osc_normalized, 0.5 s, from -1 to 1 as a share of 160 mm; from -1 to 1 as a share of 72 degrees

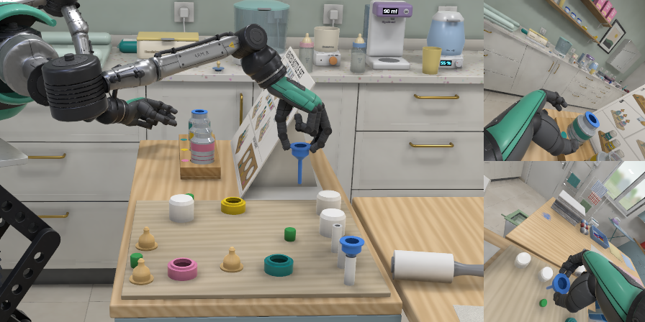R 423 -602 192, 1 -1 -100, 77 -64 1, 35, tips 15 20 124, 24 70 125, 7 70 126, -9 41 62, -21 40 56. L 504 -5 89, 80 -48 -36, -51 -86 -1, 66, tips 15 -6 124, 24 -87 126, 6 -87 125, -10 -40 66, -22 -39 60. Base. Camera -542 -1703 642, 57 76 -32, 80 -59 2

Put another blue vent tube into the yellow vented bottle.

[0.148, 0.733, 0.036, 0.000, 0.000, 0.000, 0.63, 0.006, 0.053, -0.009, -0.002, -0.020, -0.005, -0.006, -0.026, -0.005, -0.002, 0.001, -0.010, -0.003, 0.000, -0.004, 0.000, 0.000, 0.000, 0.000, 0.000, 0.000, -0.38, 0.000, 0.000, 0.000, 0.000, 0.000, 0.000, 0.000, 0.000, 0.000, 0.000, 0.000, 0.000, 0.000, 0.000, 0.000, 0.000, 0.000, 0.000]
